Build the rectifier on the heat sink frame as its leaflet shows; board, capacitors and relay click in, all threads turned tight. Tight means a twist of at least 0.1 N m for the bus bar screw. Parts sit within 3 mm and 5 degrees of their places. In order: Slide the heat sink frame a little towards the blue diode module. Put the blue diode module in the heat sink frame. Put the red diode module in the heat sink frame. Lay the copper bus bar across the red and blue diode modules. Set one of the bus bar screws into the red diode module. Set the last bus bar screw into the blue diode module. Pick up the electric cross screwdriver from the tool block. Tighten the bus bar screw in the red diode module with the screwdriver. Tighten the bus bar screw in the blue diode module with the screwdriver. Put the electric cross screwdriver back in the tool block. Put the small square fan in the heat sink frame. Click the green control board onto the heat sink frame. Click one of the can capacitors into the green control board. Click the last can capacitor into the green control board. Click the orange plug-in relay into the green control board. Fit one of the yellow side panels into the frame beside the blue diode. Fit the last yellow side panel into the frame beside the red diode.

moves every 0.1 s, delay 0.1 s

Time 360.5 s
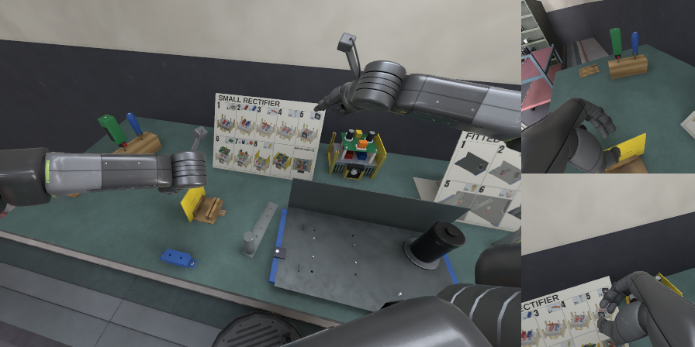C547 R541574385446570546567503574013t515533624i523561625m506561625r490540566l479539560e618546303 L444620352510591541597500477021t515472624i523435625m506435625r490460566l479461560e402552291 E484547

R467481493504487503500
R475486495503490502500
R487494498502494501500
hold
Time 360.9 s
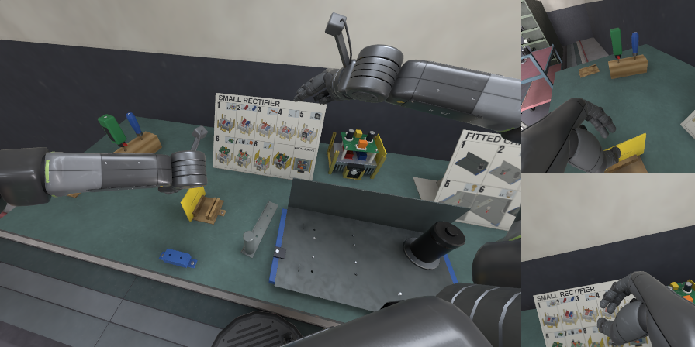C547 R526565381434565538550500586013t515533624i523561625m506561625r490540566l479539560e615544306 L444620352510591541597500477021t515472624i523435625m506435625r490460566l479461560e402551291 E484547

R501502502
hold
hold
hold
L502501501
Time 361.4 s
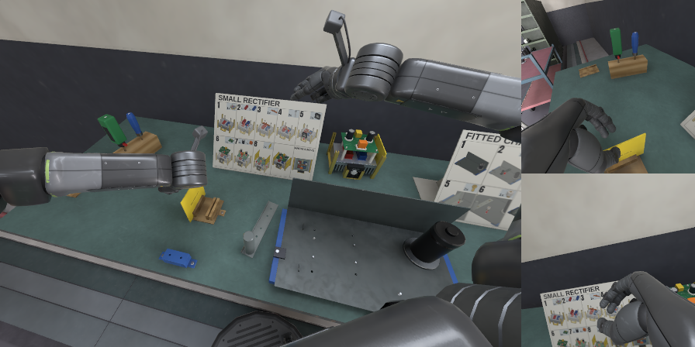C547 R524564380433565537549500587013t515533624i523561625m506561625r490540566l479539560e615543306 L444620352510591541597500477021t515472624i523435625m506435625r490460566l479461560e402551291 E484547

hold
hold
hold
L501509503500499501500
L500517504
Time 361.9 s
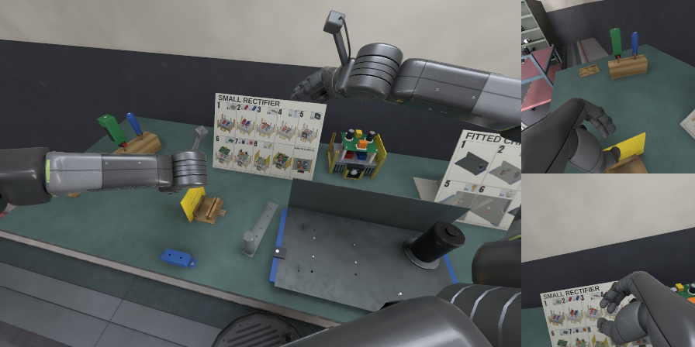C547 R524564380433565537549500587013t515533624i523561625m506561625r490540566l479539560e615543306 L444620352510591541597500477021t515472624i523435625m506435625r490460566l479461560e402551291 E484547

L500519504
L500516504
L500515503
L501513502
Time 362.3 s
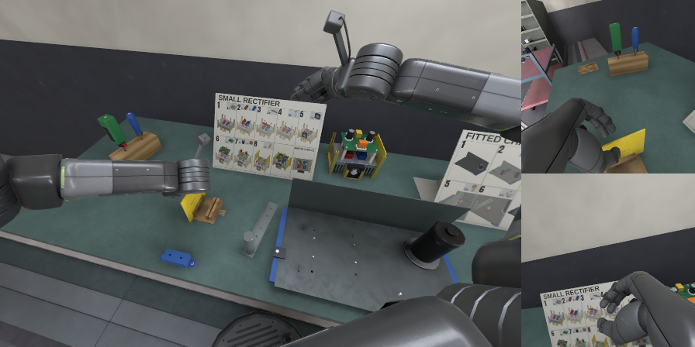C547 R524564380434565537549500587013t515533624i523561625m506561625r490540566l479539560e615543306 L444626353509591541598501478021t515472624i523435625m506435625r490460566l479461560e404555292 E484547

L501508502
hold
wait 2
Lt500496500i500504500m500505500
hold
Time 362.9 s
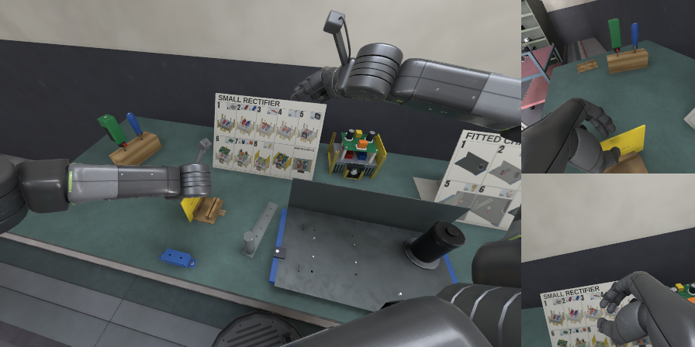C547 R524564380433565537549500587013t515533624i523561625m506561625r490540566l479539560e615543306 L444630354509591541598501478021t515472624i523435625m506435625r490460566l479461560e404557293 E484547

Li500504500m500505500
Lt499497500i500504500m500505500
Lt499497500i500504500m500505500
Lt500497500i500504500m500505500
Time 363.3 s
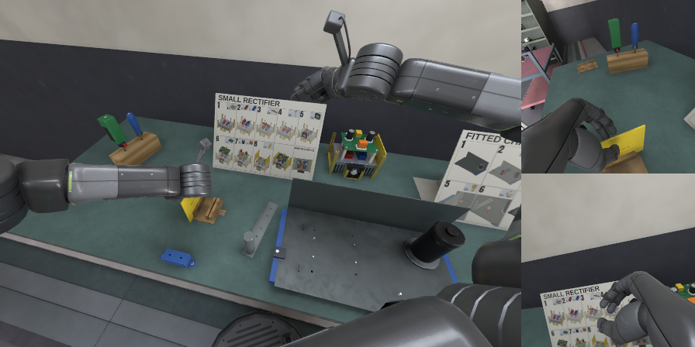C547 R524564380433565537549500587013t515533624i523561625m506561625r490540566l479539560e615543306 L444630354509591541598500478012t515467624i524440625m506441625r490460566l479461560e404557293 E484547

Lt500496500i500504500m500505500
Lt500496500i500504500m500505500
Lt500496500i500505500
Lt500501500i500505500m500500499
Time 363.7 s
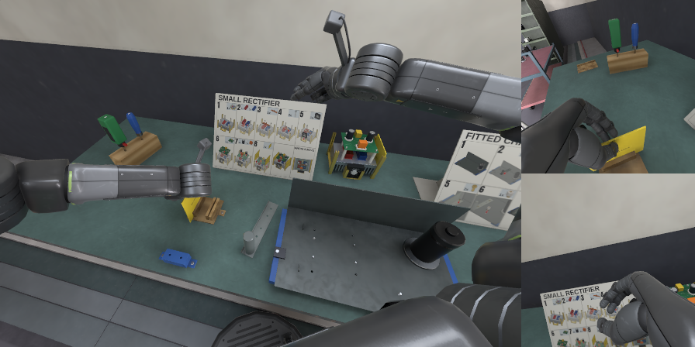C547 R524564380433565537549500587013t515533624i523561625m506561625r490540566l479539560e615543306 L444629354509591541598501478003t515464624i524445625m506447626r490460566l479461560e404557293 E484547

Lt501494498i499502499m500504498r500500499l500500499
Lt501486495i499504497m500507496r500500497l501500497
Lt502479492i498506496m499510495
Lt502481493r500500497l501499497
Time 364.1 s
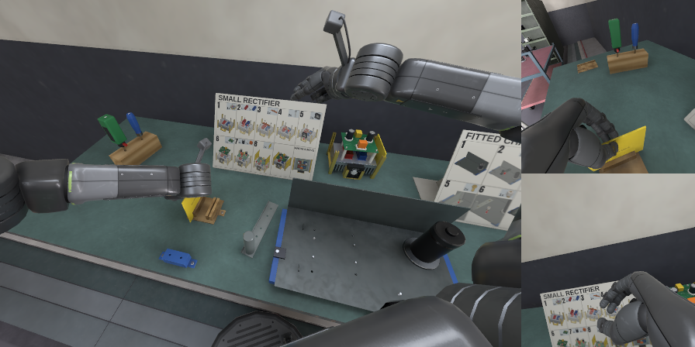C547 R524564380433565537549500587013t515533624i523561625m506561625r490540566l479539560e615543306 L444630354509591541598501478000t515462624i523448625m506448625r490460565l479461559e404557293 E484547

L501493502i498507497r500500497l501500497
L501479502m500510495r500500497l500500498
L495467500r500500497l500500498
L486461496r500499497l500500498
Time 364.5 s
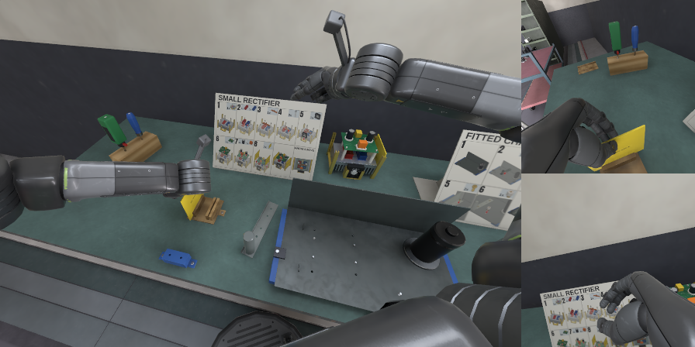C547 R524564380433565537549500587013t515533624i523561625m506561625r490540566l479539560e615543306 L444625354509591541598501478000t515461624i523448624m506448625r490460561l479461555e404555292 E484547

L477460493
L471460492500499500500r500499498l500499498e472470474
L469462492e472473471
L469462492499499500500
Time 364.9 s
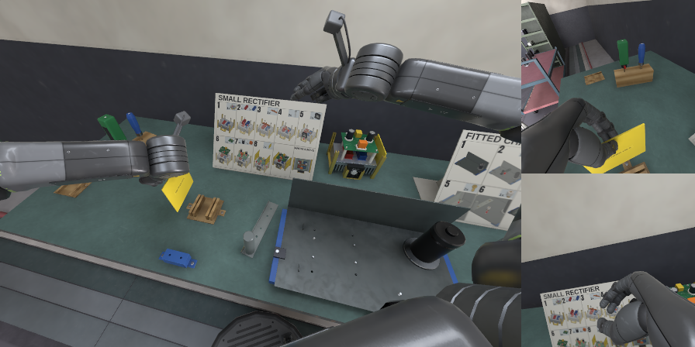C547 R524564380433565537549500587013t515533624i523561625m506561625r490540566l479539560e615543306 L435607350509591542598501479000t516461624i523447624m507449625r490459558l479460553e395543285 E484547

L469462491r500499499l500499499
L469462491
L469461491500499500500
L469462492t501483493r499499499
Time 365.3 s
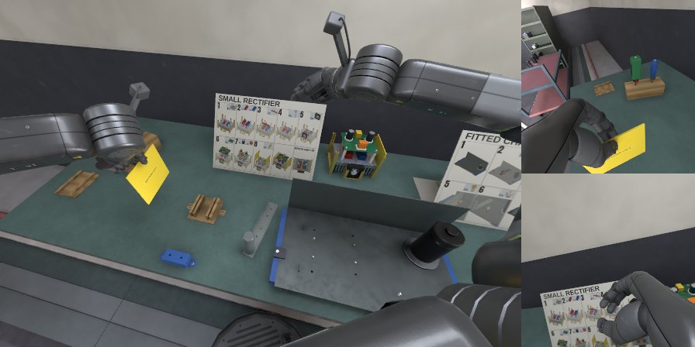C547 R524564380433565537549500587013t515533624i523561625m506561625r490540566l479539560e615544306 L421590346509591541598500479000t516461624i523447624m507449625r490459557l478459551e384535272 E484547

L473466493
L479475495
L488485498500499501500
L494492500
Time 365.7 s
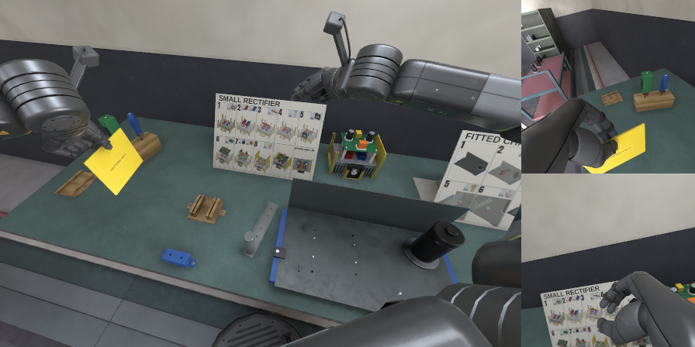C547 R525564381433565537549500587013t515533624i523561625m506561625r490540566l479539560e615544306 L409576342508591541598500480000t515461624i523447624m507449625r490458556l478459551e378531261 E484547

L498497502
Li499506498r500499499
hold
hold
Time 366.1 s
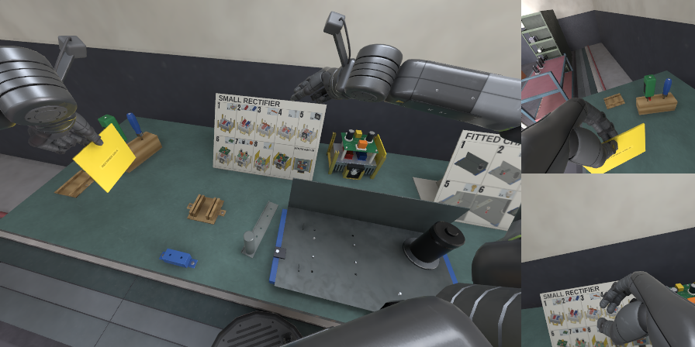C547 R525564381433565537549500587013t515533624i523561625m506561625r490540566l479539560e615544306 L407573342507591541598501481000t516461624i523447625m507449625r490458556l478459551e378530260 E484547

E507498
E528494
E558488
E591482
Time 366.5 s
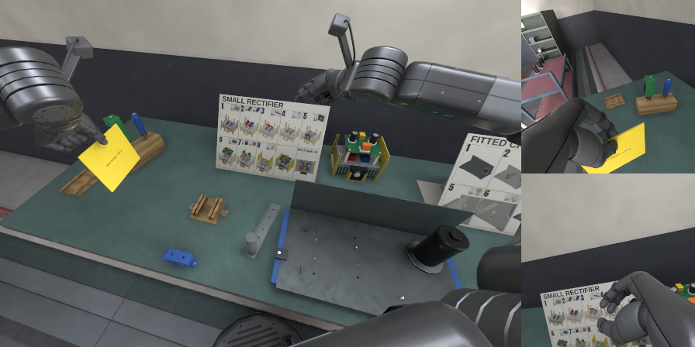C547 R530564380435565540552500585013t515533624i523561625m506561625r490540566l479539560e618544302 L411573345509591541597501477000t516461624i523447625m507449625r490457556l478459551e379530264 E486547

E619476
E638472
E646470
Lm498511494 E643470
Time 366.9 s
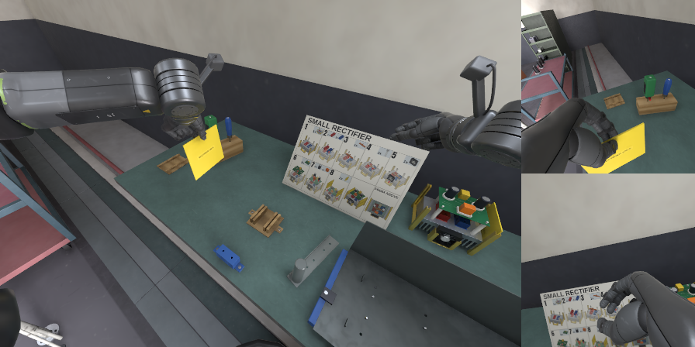C542 R593566350459565565585500553013t515533624i523561625m506561625r490540566l479539560e637546241 L471575372526591533577501436000t516461624i523447625m507449625r490457556l478459551e407532313 E513541

E628474
E602479
E568486
hold
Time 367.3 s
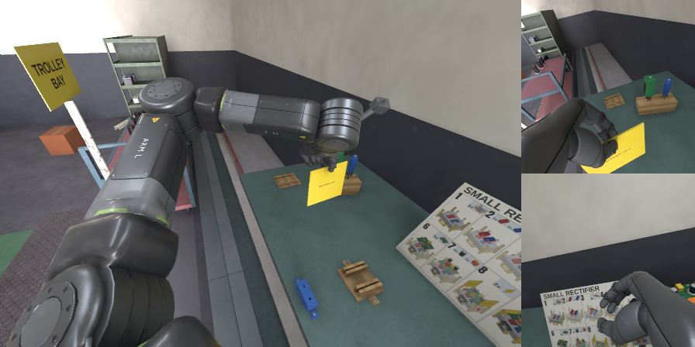C535 R644569278501565576600500498013t515533624i523561625m506561625r490540566l479539560e621548164 L554577364540591513530501405000t516461624i523447625m507449625r490457556l478459551e468534350 E546535

hold
hold
hold
hold
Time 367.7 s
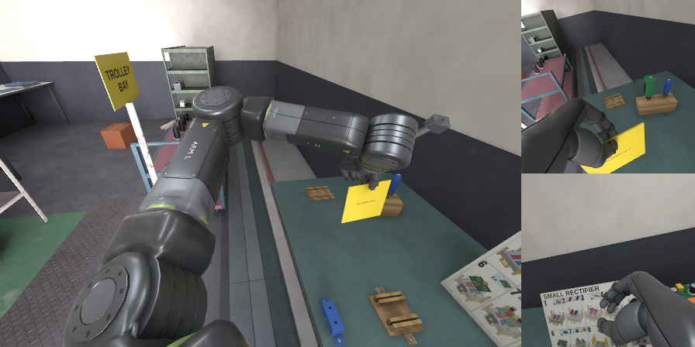C534 R649569260511565576599500486013t515533624i523561625m506561625r490540566l479539560e612549149 L570578356541591508518501402000t516461624i523447625m507449625r490457556l478459551e483535353 E553533

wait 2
B499497496
B496488483
L502501498 B491475466
B486463452
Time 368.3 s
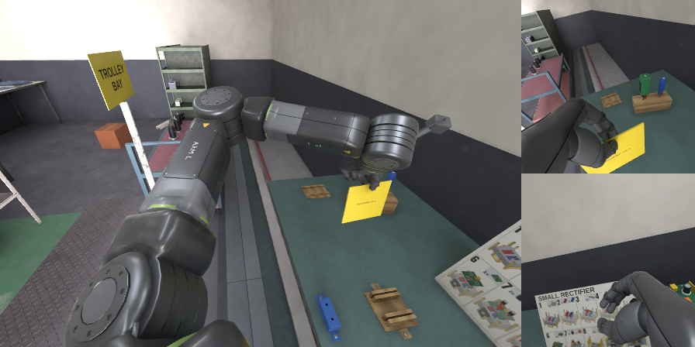C534 R649569259511565575599499486013t515533624i523561625m506561625r490540566l479539560e614548150 L570578355542591508518500402000t516461624i523447625m507449625r490457556l478459551e482535352 E553533

B482455441
B481452436
B481452436
B483457442
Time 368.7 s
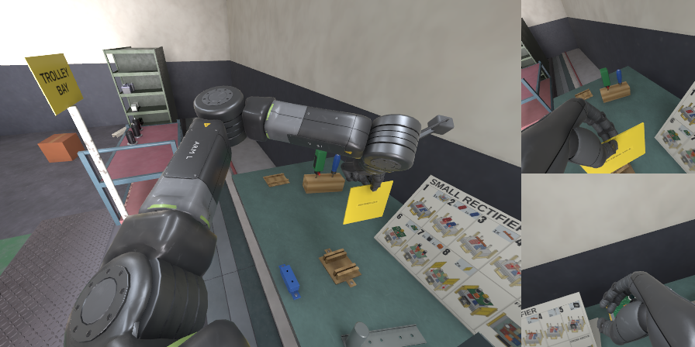C534 R649570259511564576599500486013t515533624i523561625m506561625r490540566l479539560e612549154 L570578355541591508517501402000t516461624i523447625m507449625r490457556l478459551e479535356 E553533

B487466454
B491477468
B495489484
B499493490
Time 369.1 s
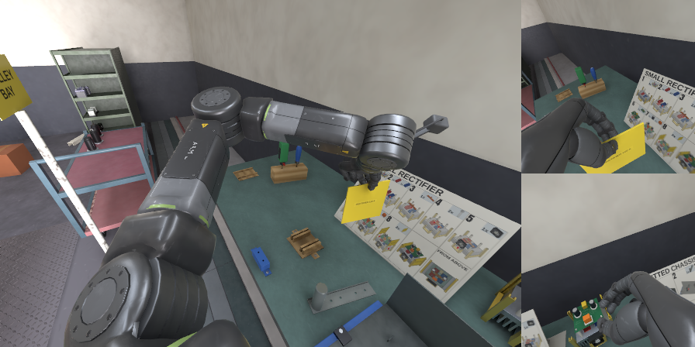C533 R648569261511564576599499486013t515533624i523561625m506561625r490540566l479539560e613548152 L570578357541591509518501402000t516461624i523447625m507449625r490457556l478459551e482535355 E553533

B501485481
B501471465
R509504492501500501500 B501459450
B500451441
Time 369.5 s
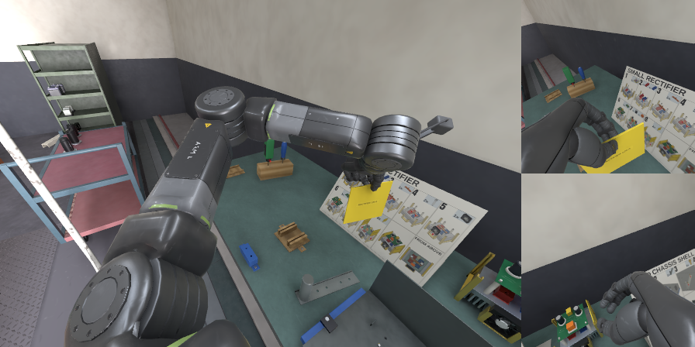C534 R651569259511565575599499486013t515533624i523561625m506561625r490540566l479539560e615549151 L572578355542591508518500402000t516461624i523447625m507449625r490457556l478459551e483535353 E553533

B499447436
B500449437
R495499512 B501453440
Lt499483493 B501462450
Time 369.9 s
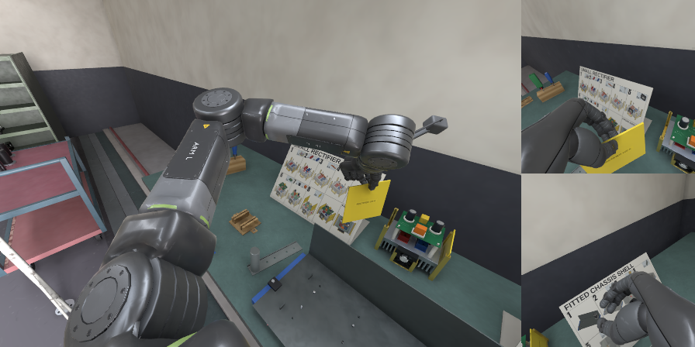C533 R649570263510564576599500486013t515533624i523561625m506561625r490540566l479539560e611549161 L570578359541591509517502402000t516461624i523447625m507449625r490457556l478459551e477536361 E553533

B500473465
B499487483
B499493492
B503487483
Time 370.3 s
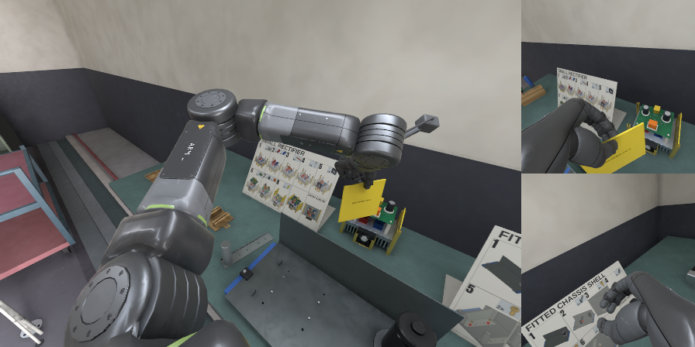C533 R646570264510564576599500486013t515533624i523561625m506561625r490540566l479539560e610548156 L567578359541591509518501402000t516461624i523447625m507449625r490457556l478459551e476536358 E553533

B508474466
B513462450
B516454440
B517450435
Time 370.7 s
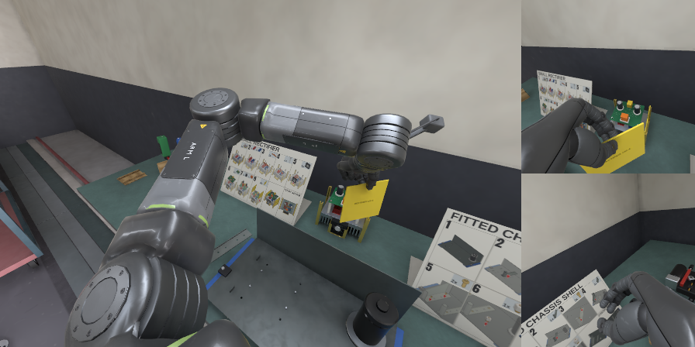C533 R648570262511565576599500486013t515533624i523561625m506561625r490540566l479539560e610548156 L569578357541591508517501402000t515461624i523447625m507449625r490457556l478459551e474536356 E553533

B516451437
B514457444
B511466455
L499503506499500500500 B507478470
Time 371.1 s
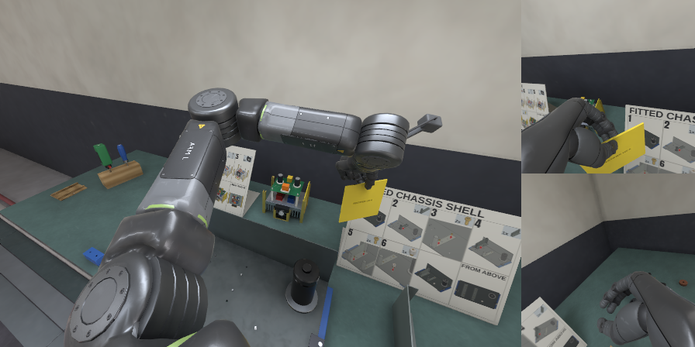C533 R646569263511564576599500486013t515533624i523561625m506561625r490540566l479539560e609548158 L568578359541591509518501402000t515461624i523447625m507449625r490457556l478459551e474536359 E553533

B503490486
hold
hold
L501501501
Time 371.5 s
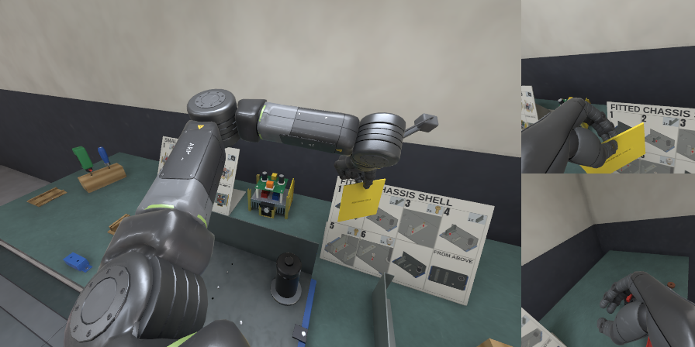C533 R646569264511564576599500486013t515533624i523561625m506561625r490540566l479539560e611548155 L567578360541591508518501402000t515461624i523447625m507449625r490457556l478459551e478536357 E553533

hold
hold
hold
hold
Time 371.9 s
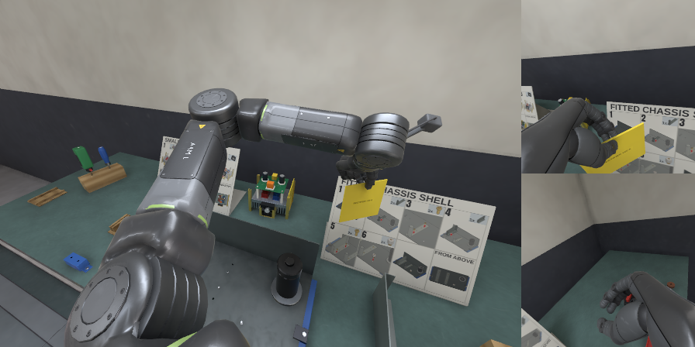C533 R647570263511564576599500486013t515533624i523561625m506561625r490540566l479539560e610548155 L568578359541591508517501402000t515461624i523447625m507449625r490457556l478459551e478536358 E553533

hold
hold
L501487501
L500471502
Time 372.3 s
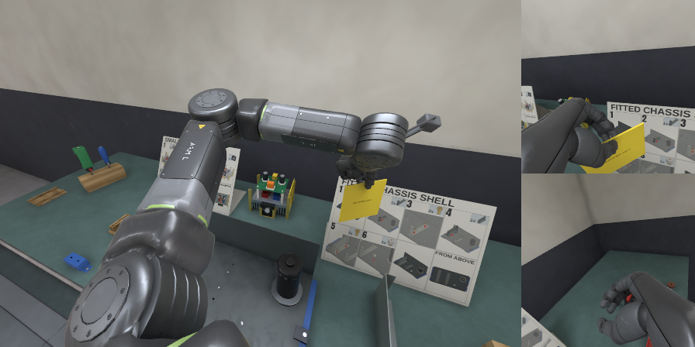C533 R647569263511564576599500486013t515533624i523561625m506561625r490540566l479539560e611548155 L568578359541591508518501402000t515461624i523447625m507449625r490457556l478459551e478536357 E553533

L497462505500499500500
L493463509500497500500
L485471518500494500500
L477482528500491501500
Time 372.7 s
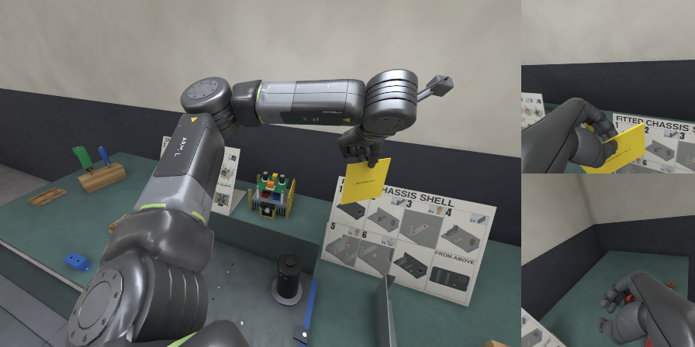C533 R647569263511564576599500486013t515533624i523561625m506561625r490540566l479539560e611548155 L566561361541591509521501402000t515461624i523447625m507449625r490457556l478459551e477531356 E553533

L471498534500488501500
L469511536500487501500
L469518537501487501500e480507502
L469520536501487501500e480506501
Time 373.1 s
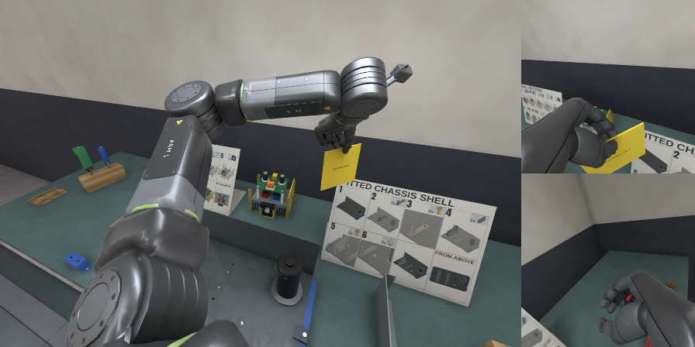C533 R647569263511564576599500486013t515533624i523561625m506561625r490540566l479539560e611548155 L553561375537591516537501407000t515461624i523447625m507449625r490457556l478459551e469533357 E553533

L469519536501487501500
L469519536500487501500
L470519536500487501500
L470519536501487501500
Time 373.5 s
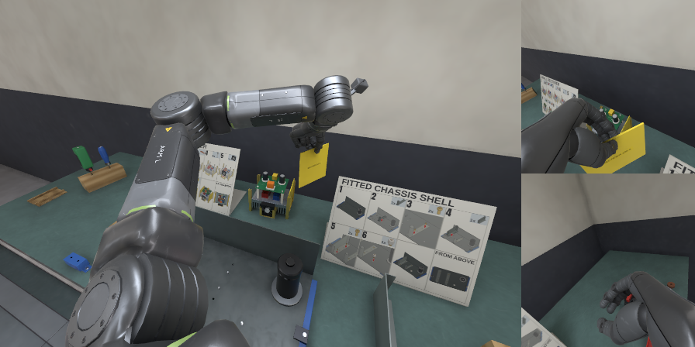C533 R647569263511564576599500486013t515533624i523561625m506561625r490540566l479539560e611548154 L539569391532592524555503416000t515461624i523447625m507449625r490457556l478459551e460538357 E553533

L469519536501487501500
L469520536500488501500
L469519537500487501500
L469519537501487501500
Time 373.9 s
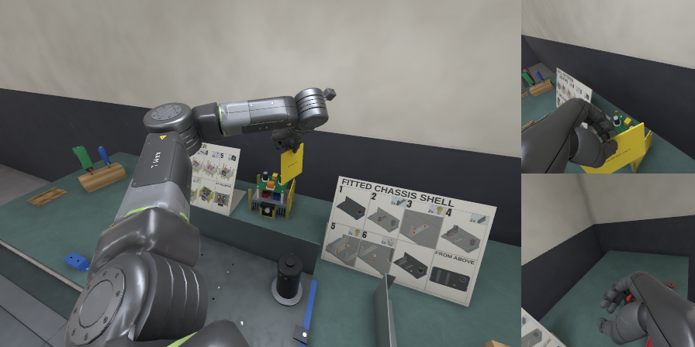C533 R647569263511564576599500486013t515533624i523561625m506561625r490540566l479539560e611548154 L525577406526592530570504428000t515461624i523447625m507449625r490457556l478459551e455543358 E553533

L469519536501487501500
L470519536501487500500
L470519536501487500500e495502499
L469520537500487501500
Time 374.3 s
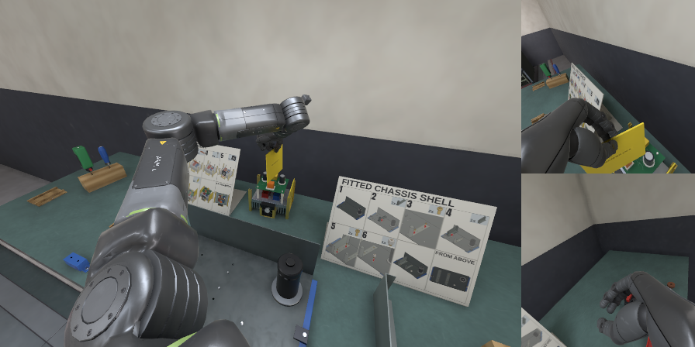C533 R647569263511564576599500486013t515533624i523561625m506561625r490540566l479539560e611548154 L511584421519591536582505444000t515461624i523447625m507449625r490457556l478459551e452547358 E553533

L470519536500488501500
L471521535501488501500
L476525529501490501500
L483529522500493501500
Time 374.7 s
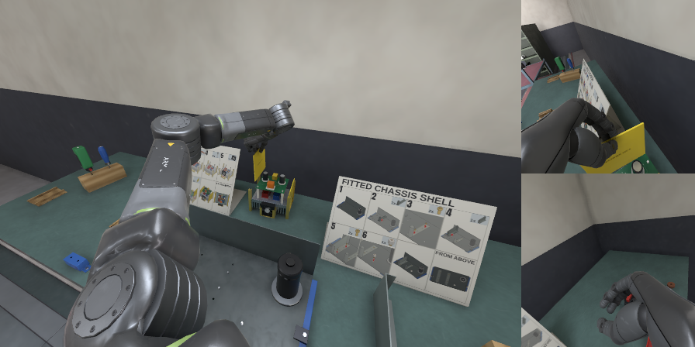C533 R647569263511564576599500486013t515533624i523561625m506561625r490540566l479539560e611548154 L497592436511591539591507460000t515461624i523447625m507449625r490457556l478459551e455549359 E553533

L491528513500496500500
L497523506
L500515503
L501508502
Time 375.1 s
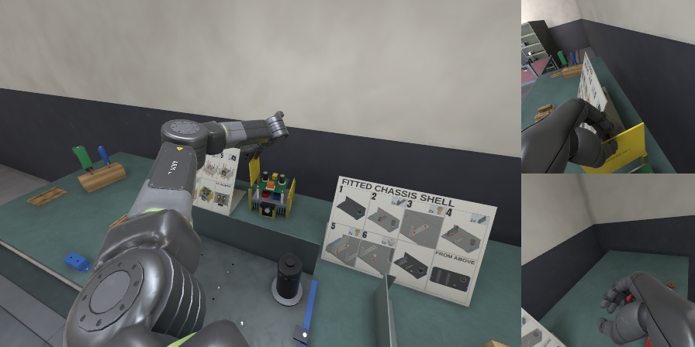C533 R647569263511564576599500486013t515533624i523561625m506561625r490540566l479539560e611548154 L493603440508591539593507464000t515461624i523447625m507449625r490457556l478459551e457552360 E553533

L501504502
hold
hold
hold
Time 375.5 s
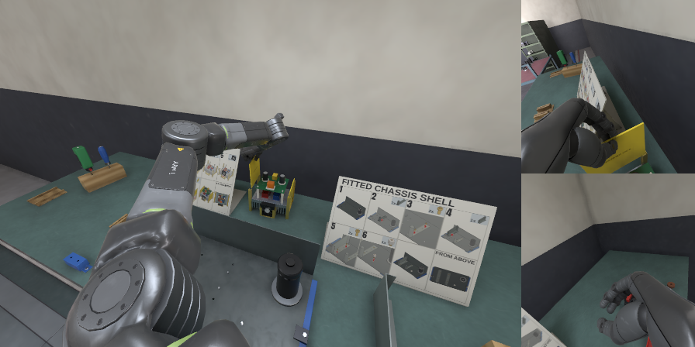C533 R647569263511564576599500486013t515533624i523561625m506561625r490540566l479539560e611548154 L493603440508591540593507464000t515461624i523447625m507449625r490457556l478459551e458553360 E553533

hold
L500503504
hold
hold
L500502503
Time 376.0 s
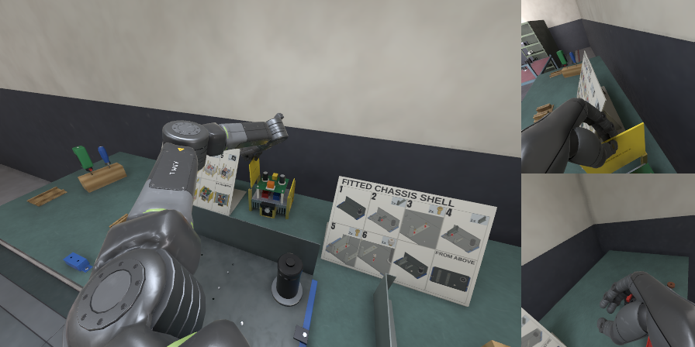C533 R647569263511564576599500486013t515533624i523561625m506561625r490540566l479539560e611548154 L493604441508591540593507464000t515461624i523447625m507449625r490457556l478459551e458553360 E553533

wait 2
L500503502501500501500
L501504502502500502500
L501504501501501503500
L501504501501501503500
